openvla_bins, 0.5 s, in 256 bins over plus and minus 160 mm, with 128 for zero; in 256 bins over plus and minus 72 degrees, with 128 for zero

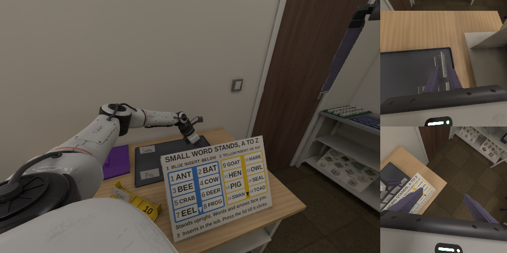R 348 -70 258, 27 64 72, 75 33 -57, 128. L 84 154 779, 53 74 42, 30 30 -91, 24. Base. Camera 588, 0 -87 -50

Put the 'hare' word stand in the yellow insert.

128 128 128 128 128 128 255 142 148 140 128 128 129 48 128 128 128
